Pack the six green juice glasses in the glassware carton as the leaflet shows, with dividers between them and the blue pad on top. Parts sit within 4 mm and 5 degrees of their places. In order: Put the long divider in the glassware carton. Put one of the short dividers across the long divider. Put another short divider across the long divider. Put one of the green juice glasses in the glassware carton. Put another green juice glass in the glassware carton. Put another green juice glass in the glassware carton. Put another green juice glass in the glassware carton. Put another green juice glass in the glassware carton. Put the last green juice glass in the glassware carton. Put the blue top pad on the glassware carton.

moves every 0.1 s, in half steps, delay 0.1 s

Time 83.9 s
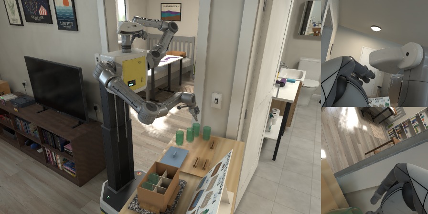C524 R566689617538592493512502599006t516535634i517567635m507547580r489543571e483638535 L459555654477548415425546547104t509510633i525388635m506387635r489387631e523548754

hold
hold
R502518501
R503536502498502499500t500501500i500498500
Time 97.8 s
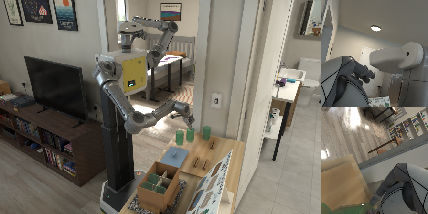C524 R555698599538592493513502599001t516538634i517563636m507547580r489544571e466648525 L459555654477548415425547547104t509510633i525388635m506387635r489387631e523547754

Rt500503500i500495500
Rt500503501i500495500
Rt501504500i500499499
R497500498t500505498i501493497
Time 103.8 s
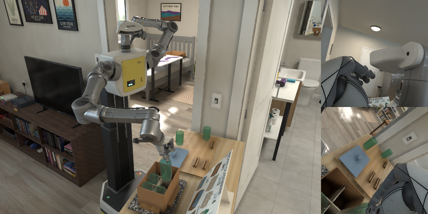C524 R509668471525596488536502593000t517543634i518556635m507548568r489546561e413612490 L458555653477548415425547547104t509510633i525388635m506387635r489387631e523547754

R498540503
R495548504
R496554502
R497558501e516524505
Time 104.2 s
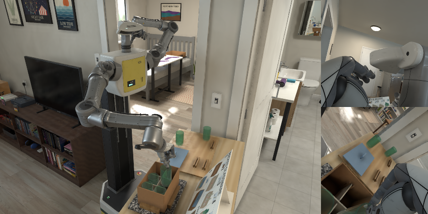C524 R509678472523597489536502593000t517543634i518556635m507548568r489546561e416616491 L458555654477548415425547547104t509510633i525388635m506387635r489387631e523547754

R501556503
R499550502
R499540502
R498528503
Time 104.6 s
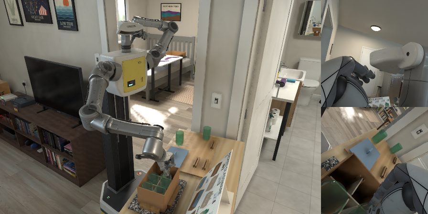C524 R510691472523597489536502593000t517543634i518556635m507548568r489546561e418621493 L459555653477548415425546547104t509510633i525388635m506387635r489387631e523548754

R498520503
R499516502
R499508502
hold
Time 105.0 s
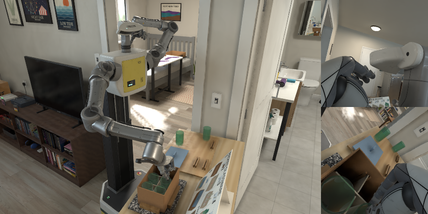C524 R510696472523597489536502593000t517543634i518556635m507548568r489546561e419625494 L458555653477548415425547547104t509510633i525388635m506387635r489387631e523548754

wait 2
Rt505524490i504478490
R497498501t502508497i501492497
Rt500499500i501500500
Ri500501500
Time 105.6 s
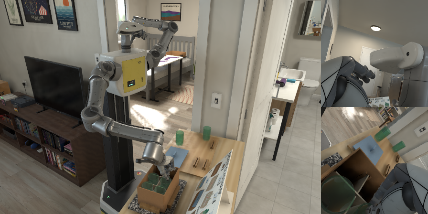C524 R509696472523597489536502593000t517543634i518556635m507548568r489546561e419625494 L458555654477548415425547547104t509510633i525388635m506387635r489387631e523548754

hold
Rt500500499i500501500
Rt500498499i500502499
Rt499494500i499507499m500499503r500499503
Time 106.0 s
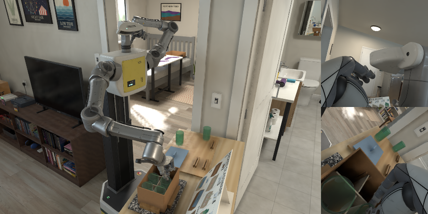C524 R509696472523597489536502593000t517541634i518558636m507548568r489546561e419625494 L458555653477548415425547547104t509510633i525388635m506387635r489387631e523548754

Ri499508499m500500505r500499506
R499494502t500497501i499506500m500499508r500499506
R499474502i499502501r500499506
R500456504m500501504r500499505
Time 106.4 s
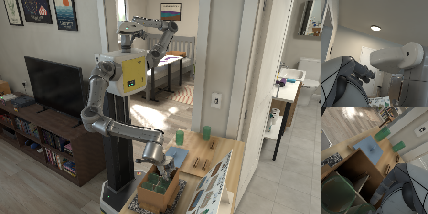C524 R509695472523597489536502593005t516535634i517566635m507547574r489545566e419625494 L458555653477548415425547547104t509510633i525388635m506387635r489387631e523548754

R506458517503502499500m500500502r500499504
R515468534504504498500t500499500i500501500m500500502
R531476557504508498500m500500502e497494498
R544482579506510497500m500500502
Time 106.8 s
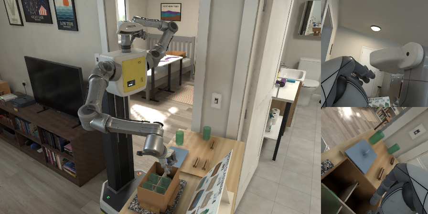C524 R511688475524597489538501593005t516536634i517565636m507547577r489544571e417622493 L458555653477548415425547547104t509510633i525388635m506387635r489387631e523548754

R551488592507510495500m500500502
R551490596507512492500
R550492598508512493500e511512504
R549494595508512493500e518514506
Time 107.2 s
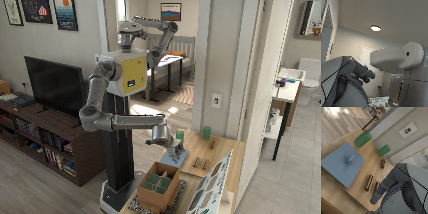C524 R524685496526596492547495588006t516535634i517567636m507547580r489544571e417623493 L458555654477548415425546547104t509510633i525388635m506387635r489387631e523548754

R552494595507512492500
R551496596507512492500
R551496596508512493500
R551498596508512493500
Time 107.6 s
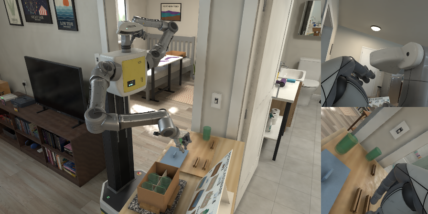C524 R535684517529596494554488583006t516535634i517567636m507547580r489544571e422627495 L458555654477548415425547547104t509510633i525388635m506387635r489387631e523548754

R551498596507512492500
R551500596507512492500
R550500598506512494500
R551502596506512494500
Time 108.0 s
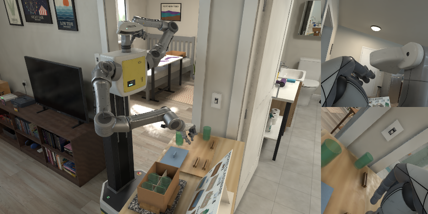C524 R545684536532595497560482578006t516535634i517567636m507547580r489544571e431635500 L458555654477548415425546547104t509510633i525388635m506387635r489387631e523548753

R551500596507512492500
R551502596507512492500
R551504596507512492500
R550506594507512492500
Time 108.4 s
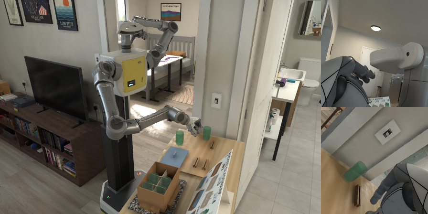C524 R559684559536593499567475570006t516535634i517567636m507547580r489544571e442648511 L459555654477548415425546547104t509510633i525388635m506387635r489387631e523548754

R550506594506512494500
R549506595506512494500
R548508593507512492500
R547512587506512494500
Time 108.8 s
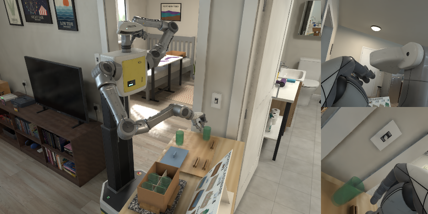C524 R570685580539592501571469563006t516535634i517567636m507547580r489544571e453659528 L459555654477548415425546547104t509510633i525388635m506387635r489387631e523548754

R536516569503510495500
R523516548503508495500
R509510524
hold
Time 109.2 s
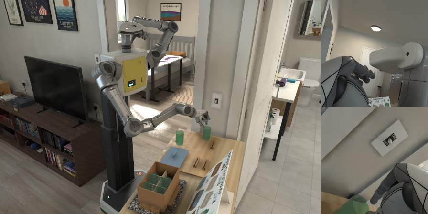C524 R578688593542591502574465557006t516535634i517567636m507547580r489544571e460667544 L459555654477548415425547547104t509510633i525388635m506387635r489387631e523547753

R497500498
hold
hold
hold
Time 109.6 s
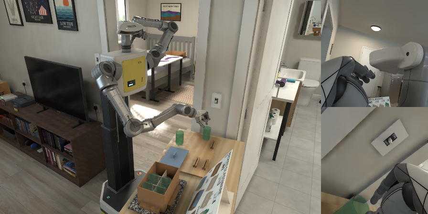C524 R578689594542591502574464557006t516535634i517567636m507547580r489544571e460667545 L459555654477548415425546547104t509510633i525388635m506387635r489387631e523547754

hold
R495500497
hold
R496498500
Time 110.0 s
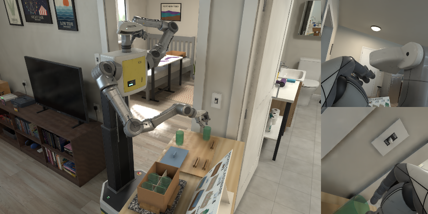C524 R578689594542591501574464557006t516535634i517567636m507547580r489544571e459668545 L459555654477548415425547547104t509510633i525388635m506387635r489387631e523547754

hold
hold
R498518499
R499536497500502500500t500501500i500498500
R497540498t500504500i500495500
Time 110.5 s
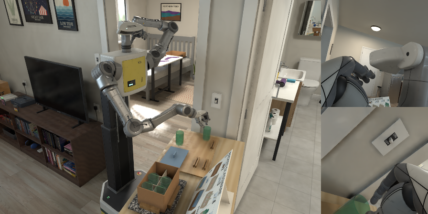C524 R578691594542591501574464557006t516535634i517567636m507547580r489544571e459668546 L459555654477548415425546547104t509510633i525388635m506387635r489387631e523548754

R497532498
R497520498498500499500t501504500i501495500
Rt501504500i501495500
Ri501495500
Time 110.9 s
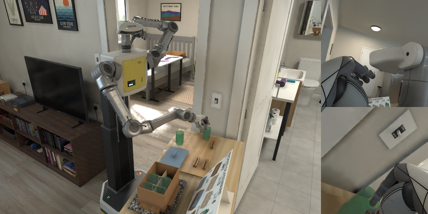C524 R578698593542591501575465556001t516538634i517562636m507547580r489544571e457670548 L459555654477548415425547547104t509510633i525388635m506387635r489387631e523547754

Rt500503501i500495500
Rt501503500i500499499
Rt500501500i500497499
Rt501512495i503485494m500500499r500500499
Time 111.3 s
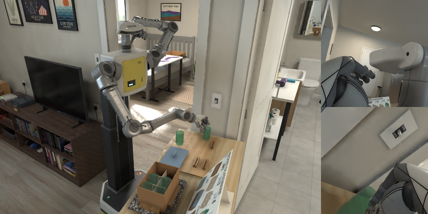C524 R578698594542591501575465556000t517541635i517559637m507547580r489544571e457670548 L459555654477548415425547547104t509510633i525388635m506387635r489387631e523547754

Rt503524489i505476488m500500496r500500497
R497496498t504534483i506471484
R492484493500502500500t504534483i505474484m500500497r500500497
R485468482500506500500t504533484i506470484m500500497r500500497
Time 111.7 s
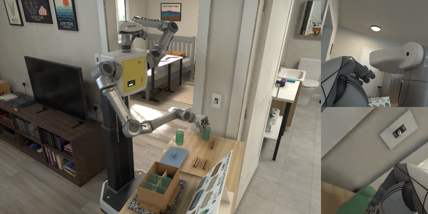C524 R578698593542591500575465556000t517542634i518555635m507548577r489544569e457670548 L459555654477548415425547547104t509510633i525388635m506387635r489387631e523548754

R469460457501510498500t504532485m500500497r500500497
R453456433501514498500t503531486i506468484m500500497r500500497
R444458421500516500500t503531486i506468483m500500497r500501497
R442462416500516500500t503531485m500500497r500501497
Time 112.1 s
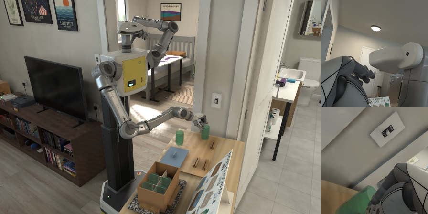C524 R572691584542590498579464551000t517543634i518556636m507548573r489544565e451671543 L459555654477548415425546547104t509510633i525388635m506387635r489387631e523547754

R443466414500516500500t503531485m500500497r500501497
R443466414500518500500t504531485m500500497
R443466414500518500500t504531485m500501497r500501498
R442468413499518502500t504531485
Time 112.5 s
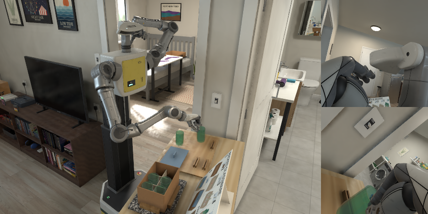C524 R560683566542590492584464540000t517543634i518555636m507548570r489545562e438671534 L459555654477548415425546547104t509510633i525388635m506387635r489387631e523548753

R440470412499518502500t504531485r499502499
R441470410500518500500t504531485
R443472411500518500500t504531485
R442472413500516500500t504531485
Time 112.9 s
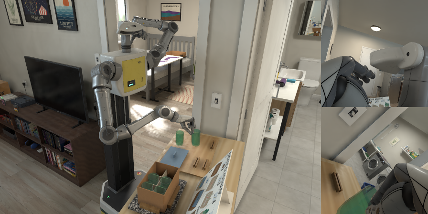C524 R547677546540591487589465528000t517543634i518555636m507549568r489547560e425669527 L459555654477548415425547547104t509510633i525388635m506387635r489387631e523548753

R440472412500516500500t504531485
R442474413500518500500t504531485
R442476413500518500500t504531485
R442476413497518501500t504531485e446480482
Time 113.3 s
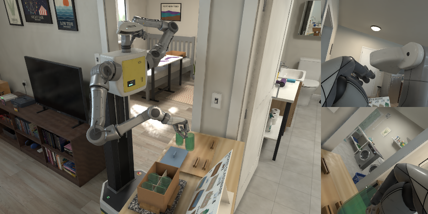C524 R535671527538591482592464517000t517543634i518555636m507549568r488547560e412665520 L458555654477548415425547547104t509510633i525388635m506387635r489387631e523548753

R442476413497518501500t504532485
R443480411500518500500t504531485
R441482410500518500500t504531485
R440484412500518500500t504531485
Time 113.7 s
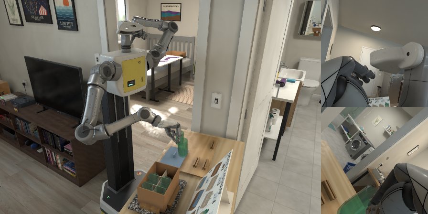C524 R524667509536591477593465506000t517543634i518555636m507549568r488547560e399659516 L458555654477548415425547547104t509510633i525388635m506387635r489387631e523548753

R441490415500518500500t504531485
R445494420498516499500t504532484
R459504439497512501500t504531485
R472516461499510502500t504531485
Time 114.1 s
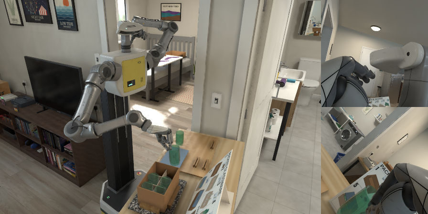C524 R510665487532591473593464492000t517543634i518555636m507549568r488547560e387653514 L458555653477548415425547547104t509510633i525388635m506387635r489387631e523548753

R487510483t504531485
Rt504531485
R499498502t504531485
Rt504531485
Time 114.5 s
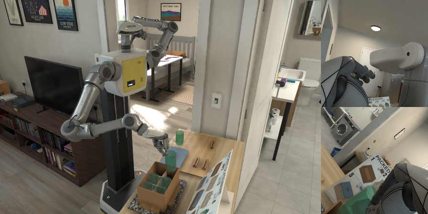C524 R506667482531591471593465488000t517543634i518555636m507549568r488547560e385653514 L458555653477548415425547547104t509510633i525388635m506387635r489387631e523548753

Rt504531485
R501500503501502503500t504531485
R502506504502502508500t504531485
R502516504t504532484
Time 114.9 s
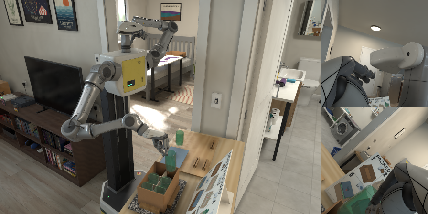C524 R506667482530591471593466488000t517543634i518555636m507549568r488547560e385653514 L458555653477548415425547547104t509510633i525388635m506387635r489387631e523548753

R502526504t504531485
R499540502t504531485
R497550501t504531485
R499556502t504531485
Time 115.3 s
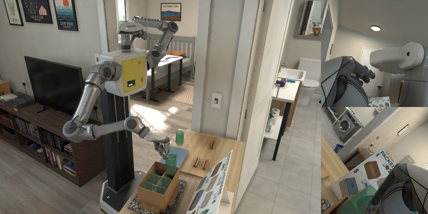C524 R507672482527592472594469487000t517543634i518555636m507549568r488547560e386655515 L458555653477548415425546547104t509510633i525388635m506387635r489387631e523548753

R499556502t504531485
R499556502t504532484
R498554503t504531485
R498542503t504532484
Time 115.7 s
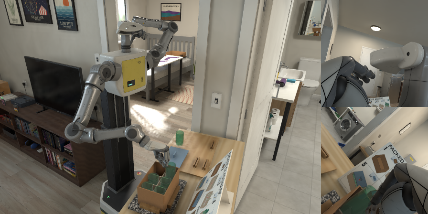C524 R507685482527592472594469487000t517543634i518555636m507549568r488547560e386660520 L458555653477548415425547547104t509510633i525388635m506387635r489387631e523548753

R499528502t504531484
R499520502t504531485
R497516501t504531485
R499508502t504531485
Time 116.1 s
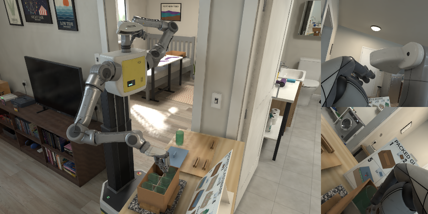C524 R507695482527592472594469487000t517543634i518556636m507549568r488547560e387664524 L458555653477548415425547547104t509510633i525388635m506387635r489387631e523548753

Rt504531485
Rt504531485
Rt504531485
R497502501t502524490i504475489
Rt501508497i501491497
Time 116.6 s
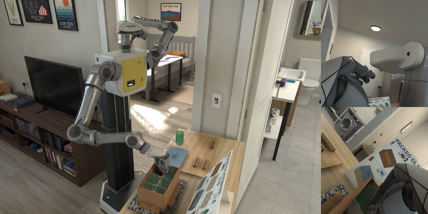C524 R507696482527592472594469487000t517544634i518556636m507549568r488547560e387664524 L458555654477548415425547547104t509510633i525388635m506387635r489387631e523548753

R499502502t500499500i500499500
Ri500501500
R497502501t500499500
R497500501i500501500
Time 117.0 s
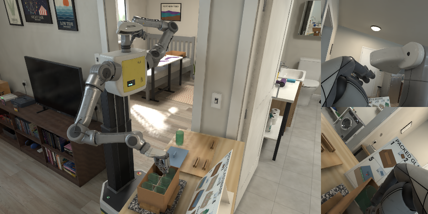C524 R507696482527592472594469487000t517542634i518557636m507549568r488547560e387664524 L458555654477548415425547547104t509510633i525388635m506387635r489387631e523548753

R497498501t500497500i499506501
R497496501t499493500i499510499m500499504r500499503
R497494501t499491500i498513498m500499506r501497507
R496494502t498491500i498510498m500500506r501497507
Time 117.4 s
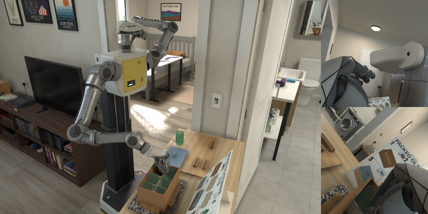C524 R507696482527592472594469487000t517541634i518558636m507549568r488547560e387664524 L459555654477548415425546547104t509510633i525388635m506387635r489387631e523548753

Rt499493501i499503500m500500503r501498507
Rt500500501i500497501m500500502r500499505
Rt501504500m500500502
Rm500500502
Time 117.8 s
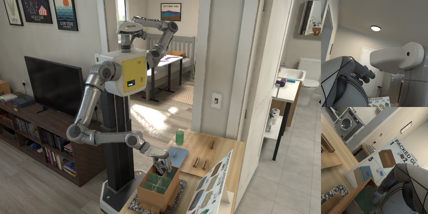C524 R507695482527592472594469487011t515531634i516569635m507548574r490544569e387664524 L458555654477548415425547547104t509510633i525388635m506387635r489387631e523548753

Rm500500502
Rt500501500m500500502
R499496502m500500502
Rm499500502
Rm499500502
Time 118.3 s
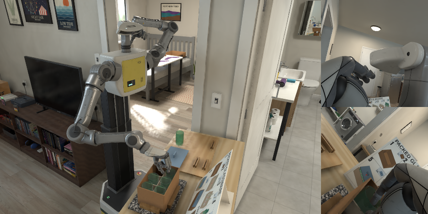C524 R507695482527592472594469487005t516536634i517565636m507548577r489543571e387664524 L458555654477548415425547547104t509510633i525388635m506387635r489387631e523548753

Rm500500502
hold
R499486502
R499464502
R501456510502500501500m500499501
